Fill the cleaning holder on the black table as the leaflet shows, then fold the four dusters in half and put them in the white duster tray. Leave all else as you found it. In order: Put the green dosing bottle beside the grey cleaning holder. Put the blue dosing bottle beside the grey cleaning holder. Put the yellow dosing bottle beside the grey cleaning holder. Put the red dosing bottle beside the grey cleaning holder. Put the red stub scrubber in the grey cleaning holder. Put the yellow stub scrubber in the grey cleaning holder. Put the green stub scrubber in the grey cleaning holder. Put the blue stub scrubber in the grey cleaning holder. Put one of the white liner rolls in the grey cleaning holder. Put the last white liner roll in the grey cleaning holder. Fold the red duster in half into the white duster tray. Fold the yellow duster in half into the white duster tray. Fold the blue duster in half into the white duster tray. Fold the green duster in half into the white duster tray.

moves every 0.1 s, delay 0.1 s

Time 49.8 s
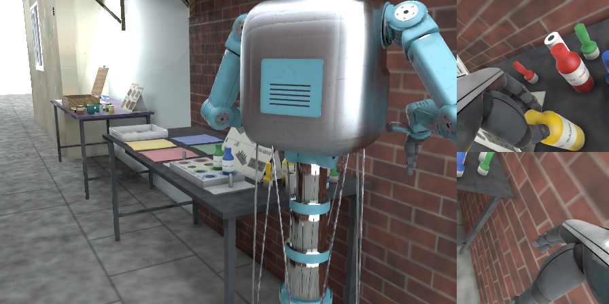C512 R648582586500600500540500592096t515488623i521606624m504606625e635528491 L562592677500600500467500406019t515471624i521438625m504435625e489542620

L500476501
L500469501t501485496
L500464500t501483495i500510497m501507497e498497511
L500463501t501481494i499511496e500497513
L499463501m501508497e502497513
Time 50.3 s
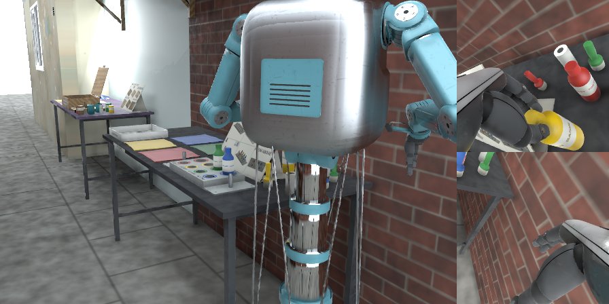C512 R648582586500600500540500592096t515488623i521606624m504606625e635528491 L562577677500600500467500406019t515471624i522438625m504435625e488541623

L496464502t501481494
L491467504
L482476509500497500500
L473485513500493500500
L468493514500492501500
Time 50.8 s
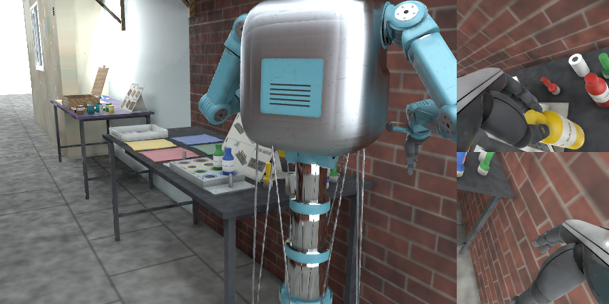C512 R648582586500600500540500592096t515488623i521606624m504606625e635528491 L556561680501600500470500405019t515471624i521438625m504435625e486539629

L467497515500492501500
L467499515500493500500
L467499516501493500500
L468500517501493501500
L469500519500493501500e483490498
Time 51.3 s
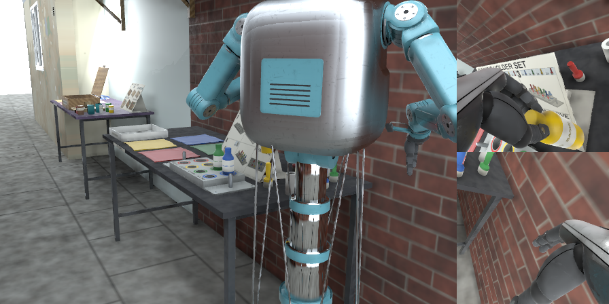C512 R648582586500600500540500592096t515488623i521606624m504606625e635528491 L538560688500600500484500401019t515471624i521438625m504435625e476534626

L470500522500494500500
L473501524500494500500
L475501526500495500500
L476501528501495500500
L477501529501495500500
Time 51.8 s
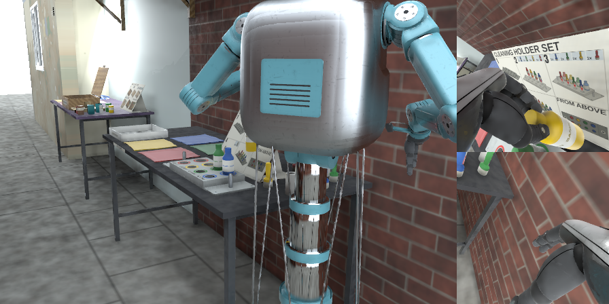C512 R648582586500600500540500592096t515488623i521606624m504606625e635528491 L523560701500600500495500400019t515471624i521438625m504435625e470529627

L478502528500495501500
L478502528500495501500
L478502529501495500500
L478502529501495500500
L478502528501495500500
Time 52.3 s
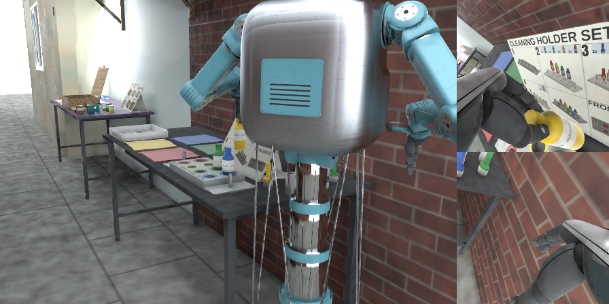C512 R648582586500600500540500592096t515488623i521606624m504606625e635528491 L511562717500600500504500400019t515471624i521438625m504435625e470527632

L477503527500495500500
L474504524500494500500
L472506520501495500500
L470508516501496501500e495493504
L467510511501496501500
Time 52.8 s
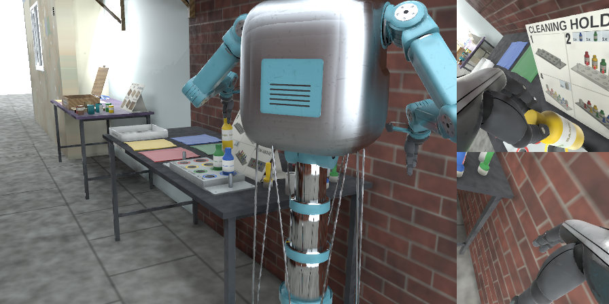C512 R648582586500600500540500592096t515488623i521606624m504606625e635528491 L497565730500600500513500401019t515471624i521438625m504435625e471524638

L467512507500496500500
L467514504500496500500
L469515503501496500500
L478518501
L488520500
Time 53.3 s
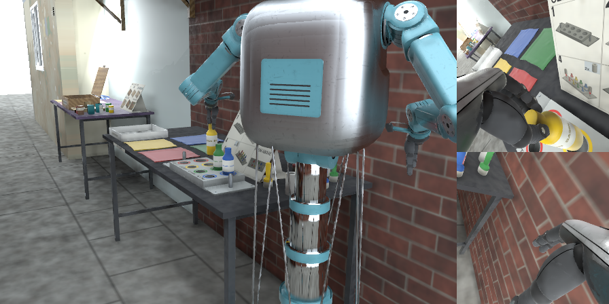C512 R648582586500600500540500592096t515488623i521606624m504606625e635528491 L480573733500600500520500402019t515471624i521438625m504435625e469522638

L495517500500500501500
L499511500
L500505500
hold
L500499499
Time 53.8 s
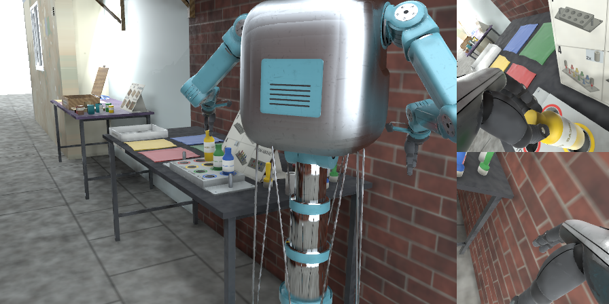C512 R648582586500600500540500592096t515488623i521606624m504606625e635528491 L477579733500600500521501402019t515471624i521438625m504435625e470524637

hold
hold
L500501499
L500504498
L500505498
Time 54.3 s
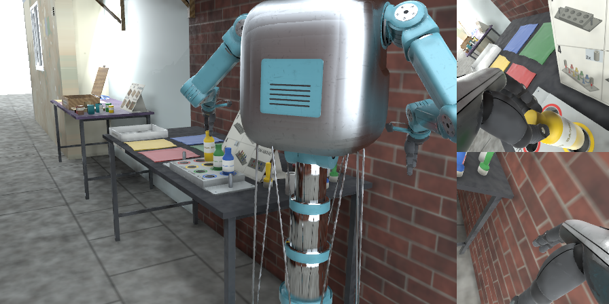C512 R648582586500600500540500592096t515488623i521606624m504606625e635528491 L477580732500600500521501402019t515471624i521438625m504435625e470524637

L501505499
L501505499
L500505499
L500505500
L500505500
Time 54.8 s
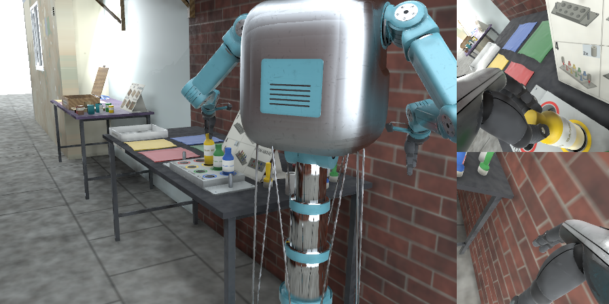C512 R648582586500600500540500592096t515488623i521606624m504606625e635528491 L477583732500600500521501402019t515471624i521438625m504435625e471525636

L500505500
L500504500
L500504500
L500505500
L500505500
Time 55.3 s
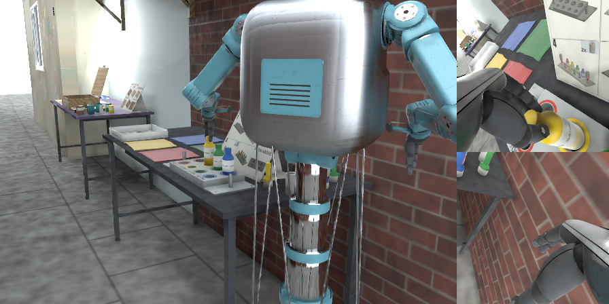C512 R648582586500600500540500592096t515488623i521606624m504606625e635528491 L477586732500600500520500402019t515471624i521438625m504435625e472526637

L501505500
L501505500
L500505500
L499505500
L500505500
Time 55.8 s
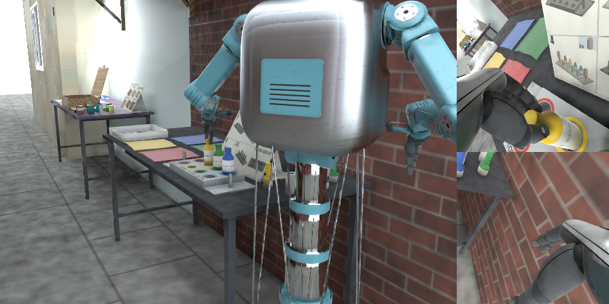C512 R648582586500600500540500592096t515488623i521606624m504606625e635528491 L478589732500600500521500402019t515471624i521438625m504435625e473527637

L500504500
L500503500t500481494i500510497
L500502500
L500501500
L500502499
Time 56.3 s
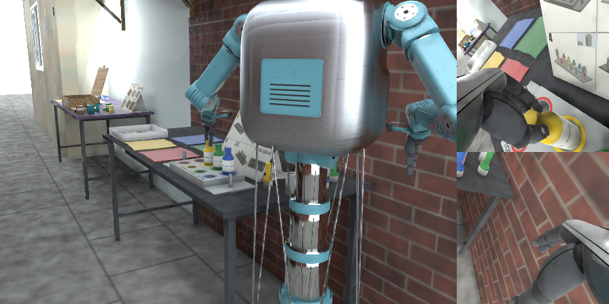C512 R648582586500600500540500592096t515488623i521606624m504606625e635528491 L478591732500600501521501402019t515470624i522439625m504435625e474527637

L500503499
hold
L500499500
hold
L499500500
hold
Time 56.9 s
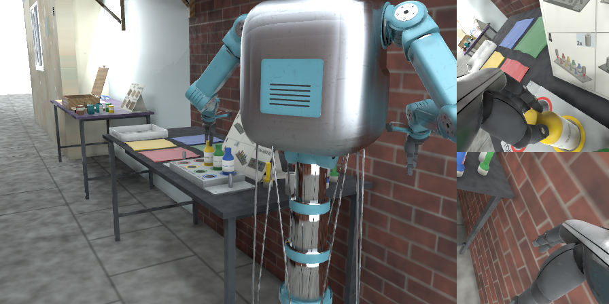C512 R648582586500600500540500592096t515488623i521606624m504606625e635528491 L478591732500600500521501402019t515470624i522439625m504435625e474528637

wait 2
Lt501487497i499506498m500506498
Lt500497500i500502500m500501500
Lt500501500i500499500m500499500
Lt500501500i500499500m500498500
Lt500502500i500498500m500498500
Lt500502500i500497500m500498500
Lt500507500i500491500m500494500
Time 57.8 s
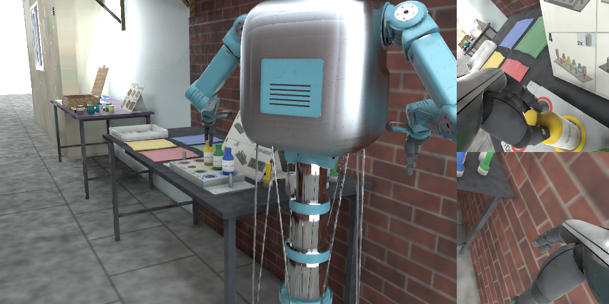C512 R648582586500600500540500592096t515488623i521606624m504606625e635528491 L478591732500600501521501402023t515473625i522437625m504433626e474527637

Lt500511500i500486500m500489500
Lt501512500i500486500m500489500
hold
Li499496500
hold
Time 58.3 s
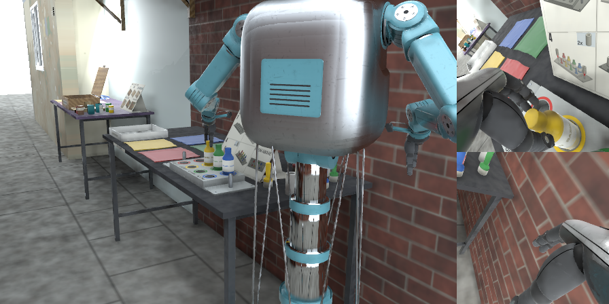C512 R648582586500600500540500592096t515488623i521606624m504606625e635528491 L477591732500600500521501402050t515485625i522421625m504421626e474527637

hold
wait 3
L500495500
L500488500
L500480500
L501473499
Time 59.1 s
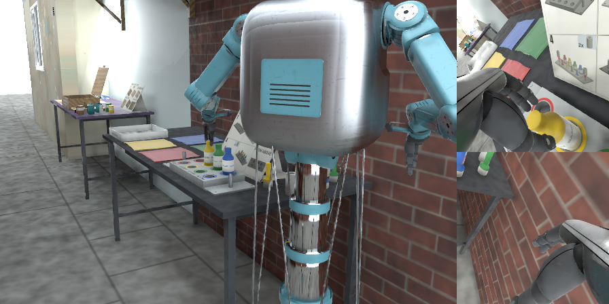C512 R648582586500600500540500592096t515488623i521606624m504606625e635528491 L478589732500600501520501402052t515487625i521419625m504420626e473527637

L507468494500501500500
L514468488500502500500
L524480480499504499500
L531493474499506499500
L534500471499506500500
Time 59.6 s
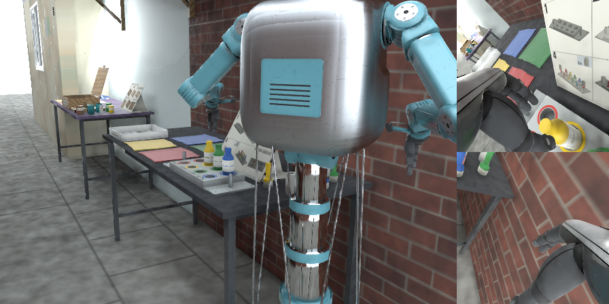C512 R648582586500600500540500592096t515488623i521606624m504606625e635528491 L484574727500600501517501402052t515487625i521419625m504420626e468525632

L535500470500506500500
L535500470500506500500
L535500471499506500500
L535500471499506499500
L534499471499506499500e502505488
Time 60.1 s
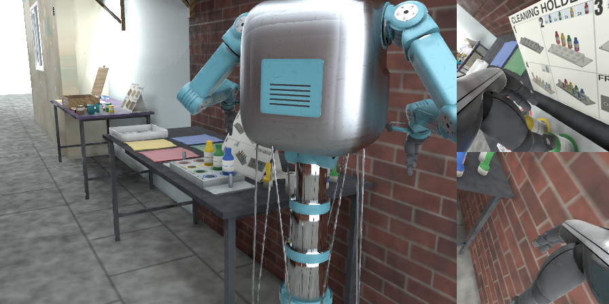C512 R648582586500600500540500592096t515488623i521606624m504606625e635528491 L503574711499600501506501400052t515487625i521419625m504420626e469529622

L534500471499506500500e503505490
L535500471500506500500
L536500472500506500500
L536499473499507500500
L538499477499507500500
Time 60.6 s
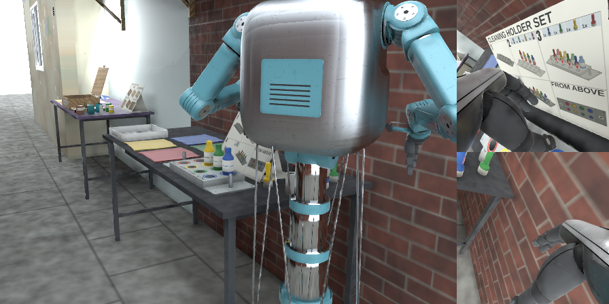C512 R648582586500600500540500592096t515488623i521606624m504606625e635528491 L522574695500600501495501400052t515487625i521419625m504420626e472533616

L540500480500507499500
L542500485500507499500
L544501489499507500500
L545501494500507500500
L545501498500506500500
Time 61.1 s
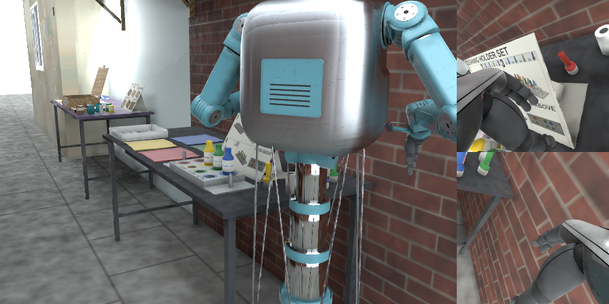C512 R648582586500600500540500592096t515488623i521606624m504606625e635528491 L544574685500600500482500402052t515487625i521419625m504420626e482540617

L545501501500506500500
L545502503500507499500
L545502503500507499500
L545501504500507500500
L545502504500507500500e532500517
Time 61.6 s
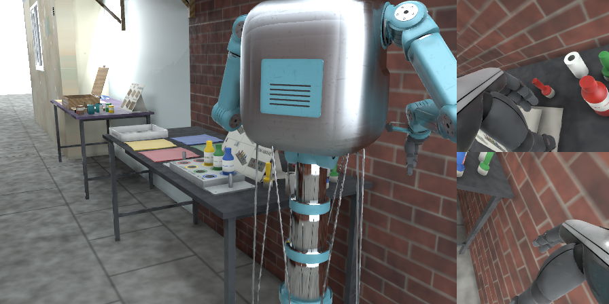C512 R648582586500600500540500592096t515488623i521606624m504606625e635528491 L569575686500600500470500405052t515487625i521419625m504420626e501545625

L543505503500507499500
L536510503500505499500
L528513502
L519512501
L511510501
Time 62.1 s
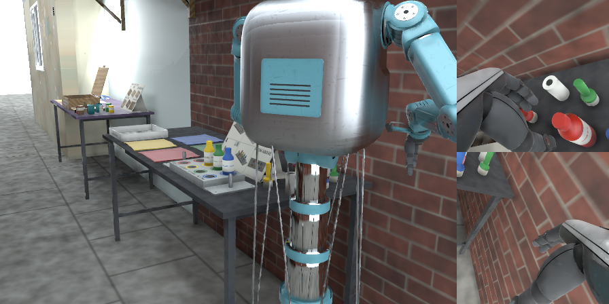C512 R648582586500600500540500592096t515488623i521606624m504606625e635528491 L589579688500600500461500408052t515487625i521419625m504420626e516545631

L505506500
hold
hold
hold
L499502500
L499506500
